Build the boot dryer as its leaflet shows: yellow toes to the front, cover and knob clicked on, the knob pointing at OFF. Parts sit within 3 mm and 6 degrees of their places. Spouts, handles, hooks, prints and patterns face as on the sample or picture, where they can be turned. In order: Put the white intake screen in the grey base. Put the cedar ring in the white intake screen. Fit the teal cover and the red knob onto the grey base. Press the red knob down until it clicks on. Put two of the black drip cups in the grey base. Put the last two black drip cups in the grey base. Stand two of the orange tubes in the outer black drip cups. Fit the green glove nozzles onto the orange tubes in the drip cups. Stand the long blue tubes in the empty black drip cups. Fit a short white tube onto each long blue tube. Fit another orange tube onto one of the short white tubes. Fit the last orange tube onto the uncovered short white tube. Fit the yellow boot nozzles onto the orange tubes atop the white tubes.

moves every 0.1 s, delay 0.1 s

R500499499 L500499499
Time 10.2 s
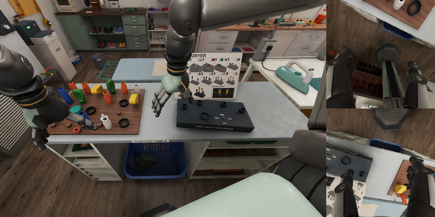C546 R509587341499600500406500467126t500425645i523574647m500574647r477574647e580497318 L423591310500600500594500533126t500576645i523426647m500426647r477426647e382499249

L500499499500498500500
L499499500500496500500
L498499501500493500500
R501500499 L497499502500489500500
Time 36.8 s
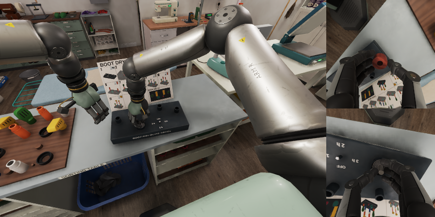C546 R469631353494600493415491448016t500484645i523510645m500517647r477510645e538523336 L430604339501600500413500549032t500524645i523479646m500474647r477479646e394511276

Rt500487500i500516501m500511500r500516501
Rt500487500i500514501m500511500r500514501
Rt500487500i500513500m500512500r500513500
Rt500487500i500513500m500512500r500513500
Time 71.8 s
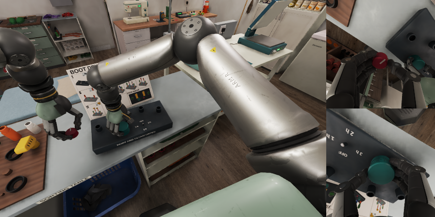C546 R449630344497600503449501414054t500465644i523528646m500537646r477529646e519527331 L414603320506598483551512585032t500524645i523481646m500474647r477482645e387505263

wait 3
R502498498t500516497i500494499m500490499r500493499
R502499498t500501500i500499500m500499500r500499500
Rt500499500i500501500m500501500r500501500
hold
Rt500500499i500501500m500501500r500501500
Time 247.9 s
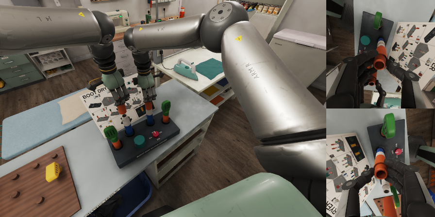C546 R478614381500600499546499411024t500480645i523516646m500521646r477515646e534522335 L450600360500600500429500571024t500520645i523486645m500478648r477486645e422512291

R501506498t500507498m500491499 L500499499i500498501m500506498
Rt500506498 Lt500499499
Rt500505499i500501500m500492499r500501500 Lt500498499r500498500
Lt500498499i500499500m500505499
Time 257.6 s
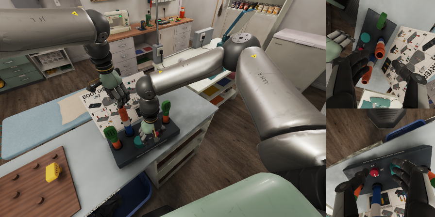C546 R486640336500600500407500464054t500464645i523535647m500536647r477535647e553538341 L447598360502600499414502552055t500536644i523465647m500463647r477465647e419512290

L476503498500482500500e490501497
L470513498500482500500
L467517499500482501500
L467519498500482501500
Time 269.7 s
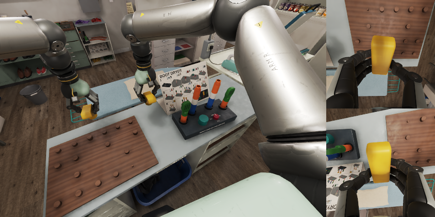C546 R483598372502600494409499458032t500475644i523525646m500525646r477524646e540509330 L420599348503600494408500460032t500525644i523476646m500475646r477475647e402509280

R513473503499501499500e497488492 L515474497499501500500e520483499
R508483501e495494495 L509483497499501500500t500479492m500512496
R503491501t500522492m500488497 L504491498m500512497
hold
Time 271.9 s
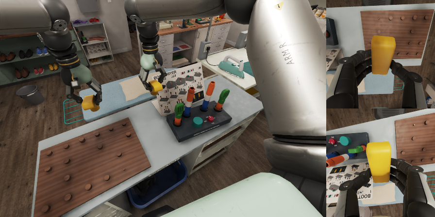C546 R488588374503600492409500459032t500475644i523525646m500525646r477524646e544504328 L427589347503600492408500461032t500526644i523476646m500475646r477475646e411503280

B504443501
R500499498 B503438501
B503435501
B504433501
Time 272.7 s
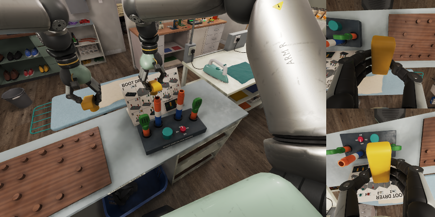C546 R488588374503600492409500459032t500475644i523525646m500525646r477524646e544504328 L426589347503600492408500461032t500526644i523476646m500475646r477475646e410503280

B504438501
B503442501
B503447501
B503452501
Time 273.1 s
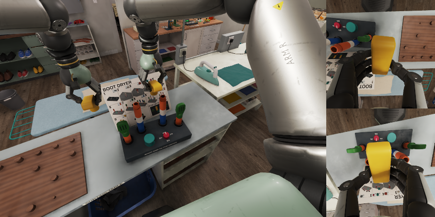C546 R488588374503600492409500459032t500475644i523525646m500525646r477524646e543504327 L426589347503600492408500461032t500526644i523476646m500475646r477475646e409503279

B503458500
B502466500
B502474500
B501482500
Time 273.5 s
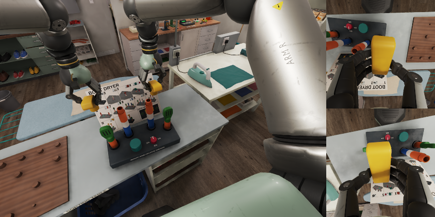C546 R487588374503600492409499459032t500475644i523525646m500525646r477524646e541504327 L426589347503600492408500461032t500526644i523476646m500475646r477475646e407503278

B501490500
hold
hold
Rt500521493m500487496
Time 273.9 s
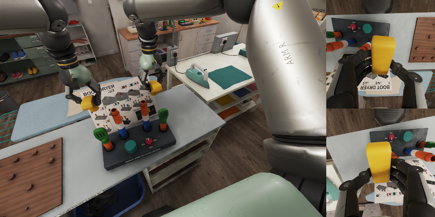C546 R487588373503600492409500459032t500475644i523525646m500525646r477524646e540504326 L425589347503600492408500461032t500526644i523476646m500475646r477475646e406503278

hold
hold
hold
hold
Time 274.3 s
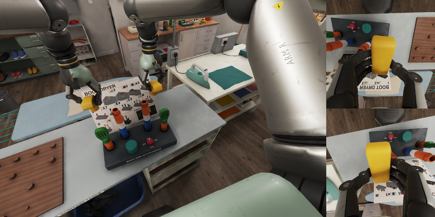C546 R488588374503600492409500459032t500474644i523525646m500524646r477524646e541504327 L426589347503600492408500461032t500526644i523476646m500475646r477475646e407503279

hold
hold
hold
hold
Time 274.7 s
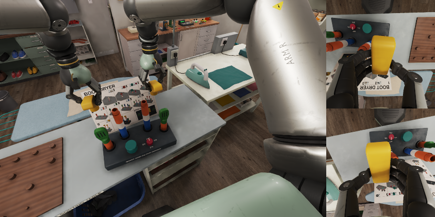C546 R488588374503600492409500459032t500474644i523525646m500524646r477524646e541504327 L426589347503600492408500461032t500526644i523476646m500475646r477475646e407503279

hold
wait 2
R493501494
R485503490500500501500
R478505487
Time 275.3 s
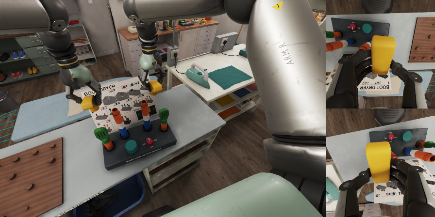C546 R486589372503600492409500459032t500474644i523525646m500524646r477524646e539505327 L426589347503600492408500461032t500526644i523476646m500475646r477475646e407503278

R476506486500501502500
R480508488
R486509491
R493510494
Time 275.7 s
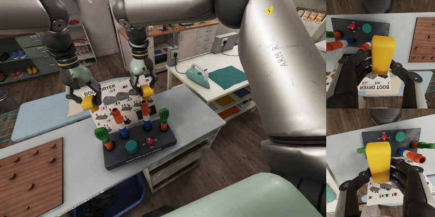C546 R477592368501600492408498460032t500474644i523525646m500524646r477524646e536508328 L426589347503600492408500461032t500526644i523476646m500475646r477475646e407503279

R499510497
R502511498
R502511498500500501500
R501510499
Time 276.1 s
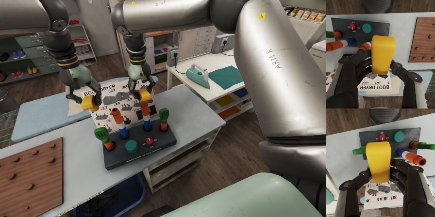C546 R475597367501600492408498460032t500474644i523525646m500524646r477524646e537510329 L426589347503600492408500461032t500526644i523476646m500475646r477475646e407503278

R501510499
R501513498
R501514498
R501512498
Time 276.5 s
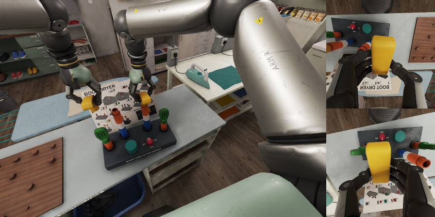C546 R475601367500600493408497460032t500474644i523524646m500524646r477524646e537513331 L426589347503600492408500461032t500526644i523476646m500475646r477475646e407503279

R501510498
R501507499
R501506498
hold
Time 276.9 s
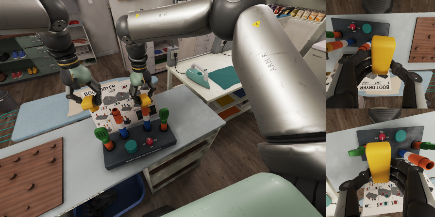C546 R475603368500600493408497460032t500474644i523524646m500524646r477524646e537514332 L426589347503600492408500461032t500526644i523476646m500475646r477475646e407503279

hold
hold
R501503499t500511497i500493498m500494498r500493498 L502500499
R501501499t500499500i500499500m500499500r500499500 L504500499
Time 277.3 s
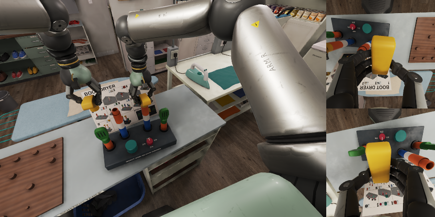C546 R475603368500600493408497460032t500474644i523524646m500524646r477524646e537514332 L426589347503600492408500461032t500526644i523476646m500475646r477475646e407503279

R501500498i500501500m500501500r500501500 L505499499501500500500
L505499498
R502500498t500501500i500501500m500501500r500501500 L505499498
Rt500499500i500501500m500501500r500501500 L505499498
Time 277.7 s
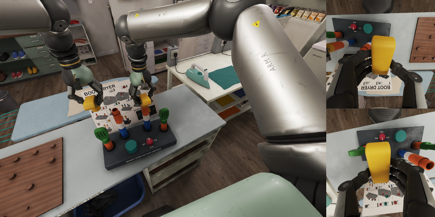C546 R475603367500600492408497460036t500472645i523526646m500526646r477526646e537514331 L428589347503600493408500461032t500526644i523476646m500475646r477475646e407503278

R501496498t500495500i500505500m500505500r500506500
R501491498t500490500i500509500m500510500r500510500
R500485499m500508500r500508500
R500479499t500495500e493488492
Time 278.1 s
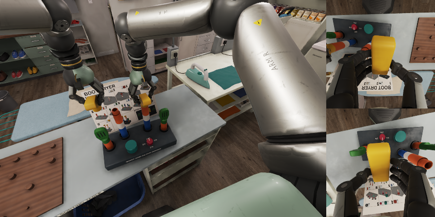C546 R475600367500600492408497460050t500465645i523533646m500533646r477533646e537512330 L429589347503600493408500461032t500526644i523476646m500475646r477475646e407503279

R501471498m500502501
R501465498501500500500e492481486
R503464496e493478484
R508466494501500500500e499479485 L501499498
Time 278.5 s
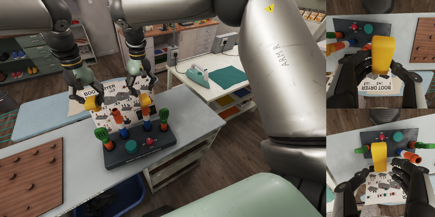C546 R476586367500600493408497460054t500463645i523535646m500535647r477535646e536503324 L429589347503600493408500461032t500526644i523476646m500475646r477475646e407503279

R516476490501500500500
R525489485501500500500
R534503479501500500500
R540515476501500500500 Lt500480493m500512496
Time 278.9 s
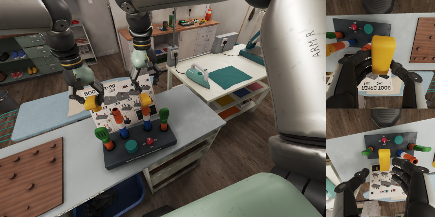C546 R486581361500600495408498460054t500463645i523535646m500535647r477535646e549497323 L429589347503600493408500461032t500526644i523476646m500475646r477475646e407503279

R542520474501500500500
R542521473501500500500
R541520472501500500500e546507498
R541520472501500500500
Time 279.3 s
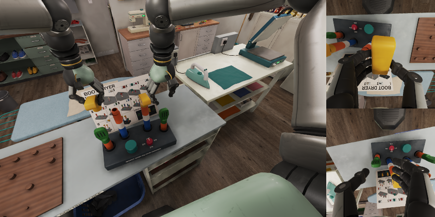C546 R503590350500600497408499460054t500463645i523535646m500535647r477535646e571500323 L429589347503600493408500461032t500526644i523476646m500476646r477475646e407503279

R541520472501500500500
R541520473501500500500
R538518476 L500499499501500501500
R532516479501500500500e529511492
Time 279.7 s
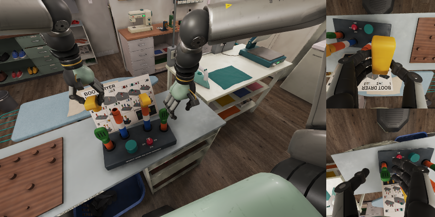C546 R521599340499600499408499460054t500463645i523535646m500535647r477535646e590506320 L429589347503600494408500461032t500526644i523476646m500476646r477475646e407503279

R523511484
R514507488 L499500498
R506503494500500499500
hold
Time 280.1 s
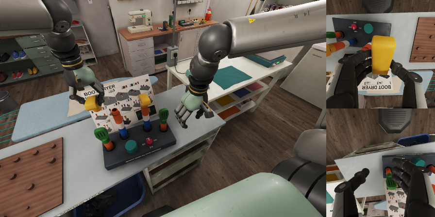C546 R528603336499600500408500460054t500463645i523535646m500535647r477535646e597509318 L429589347502600494408500461032t500526644i523476646m500476646r477475646e406503279

R499499499
hold
R500499498
hold
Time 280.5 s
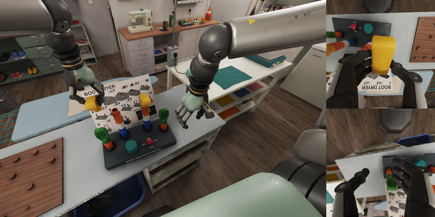C546 R528603336500600500408500460054t500463645i523535646m500535647r477535646e597509318 L429589347502600494408500461032t500526644i523476646m500476646r477475646e407503279

hold
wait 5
L499500498
hold
hold
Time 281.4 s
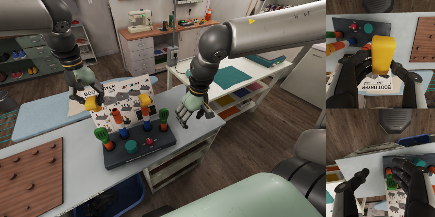C546 R528603336500600500408500460054t500463645i523535646m500535647r477535646e597509318 L428590347502600494408500461032t500526644i523476646m500476646r477475646e406503279

L499499498
hold
L501499499
L508501502
L517503505
L525505508
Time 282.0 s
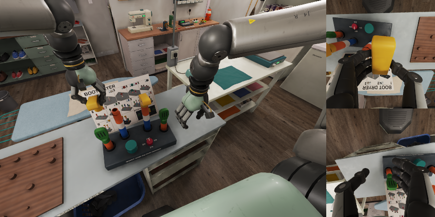C546 R528603336500600500408500460054t500463645i523535646m500535647r477535646e597509318 L431590348502600494408500461032t500526644i523476646m500476646r477475646e407504280

L528506510
L525507509
L519507506500500499500
L510509502
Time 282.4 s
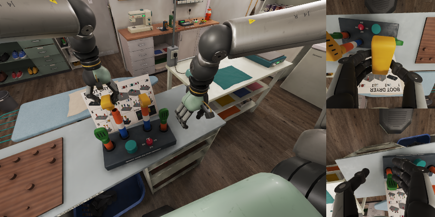C546 R528603336500600500408500460054t500463645i523535646m500535647r477535646e597509317 L442594353503600493408500461032t500526644i523476646m500476646r477475646e416507286

L502510500
L499511498
L499510498
L500510498
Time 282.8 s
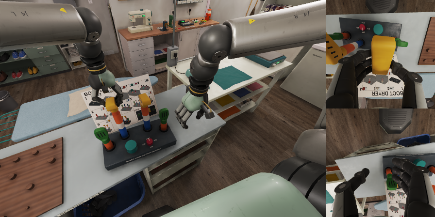C546 R528603336500600500408500460054t500463645i523535646m500535647r477535646e597509318 L444598353503600494408500461032t500526644i523476646m500476646r477475646e416510288

L500511498
L500513498
L499515498
L499513499t500478492
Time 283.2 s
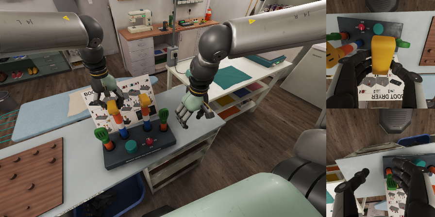C546 R528603336500600500408500460054t500463645i523535646m500535647r477535646e597509318 L444603354503600494408500461032t500526644i523476646m500476646r477476646e414513289

L499511499
L499508498
hold
Lt500476491m500513497
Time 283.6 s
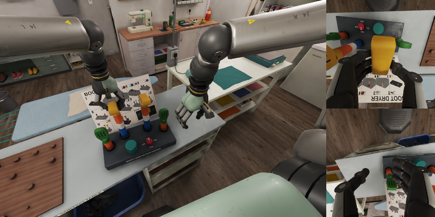C546 R528603336500600500408500460054t500463645i523535646m500535647r477535646e597509319 L444604354503600494408500461032t500526644i523476646m500476646r477475646e414514290

Li500514496r500513496
hold
hold
L498504498499500500500t500481493i500511497m500510497r500510497
L499501498t500493498i500504499m500504499r500504499
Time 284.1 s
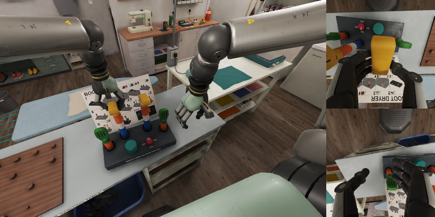C546 R528603336500600500408500460054t500463645i523535646m500535647r477535646e597509318 L443604354503600494408500461032t500525644i523476646m500475646r477475646e414514290

L499501498t500501500i500499500m500499500r500500501
L499501498r500499500
Li500499500m500499500
L499500498t500501500i500499500m500499500r500499500
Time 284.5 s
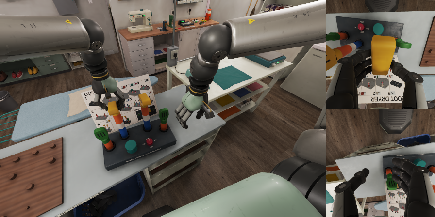C546 R528603336500600500408500460054t500463645i523535646m500535647r477535646e597509318 L444604354503600493408500461036t500528644i523474646m500474646r477474646e414513289

L499496498t500502500i500497500m500497500r500497500e504497500
L499492498t500507500i500492500m500493500r500493500e505494498
L500486498t500510500i500492500m500492500r500492500
L500481498t500507501
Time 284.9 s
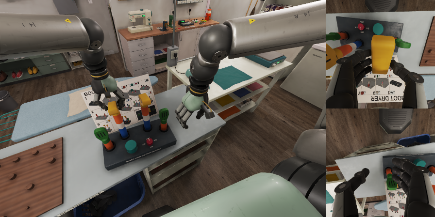C546 R528603336500600500408500460054t500463645i523535646m500535647r477535646e597509317 L443602353503600493408500461043t500531644i523469647m500470646r477469646e416511288

L500474497
L500470495
L501472489e506480489
L502478481e499479485
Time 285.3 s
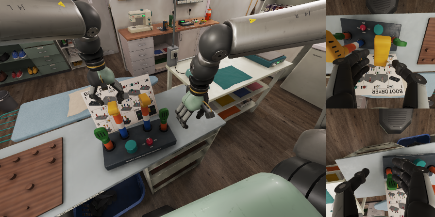C546 R528603336500600500408500460054t500463645i523535646m500535647r477535646e597509317 L444591353503600493408500461053t500537645i523466646m500465646r477465646e417504284

L504485469e486484482
L506493460
L506500454
L507504452500500500500
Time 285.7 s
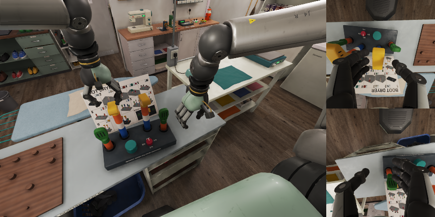C546 R528603336500600500408500460054t500463645i523535646m500535647r477535646e597509318 L446586339503600494408500461053t500537645i523466646m500465646r477465646e407499276

L507504456
L506504462e483499486
L505503472
L504502481
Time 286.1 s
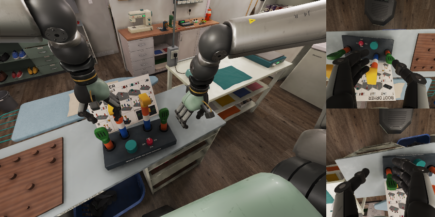C546 R528603336500600500408500460054t500463645i523535646m500535647r477535646e597509318 L449588322503600494408500461053t500537645i523466646m500465646r477465646e399498269

L502501490
L500500496
hold
hold
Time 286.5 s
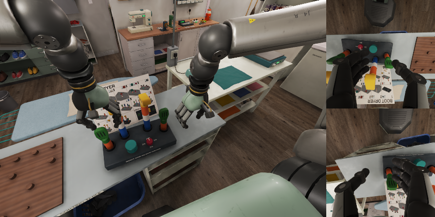C546 R528603336500600500408500460054t500463645i523535646m500535647r477535646e597509318 L450588319503600493408500461053t500537645i523466646m500465646r477465646e398498268

hold
hold
hold
hold
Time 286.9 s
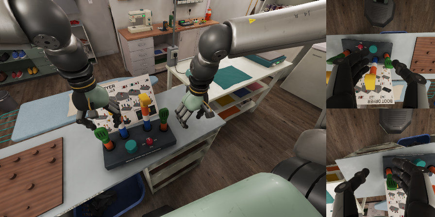C546 R528603336500600500408500460054t500463645i523535646m500535647r477535646e597509318 L450588318503600493408500461053t500537645i523466646m500465646r477465646e398498269

hold
hold
hold
hold
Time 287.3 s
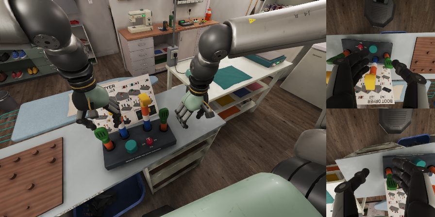C546 R528603336500600500408500460054t500463645i523535646m500535647r477535646e597509318 L450588319503600493408500461053t500537645i523466646m500465646r477465646e398498268

done
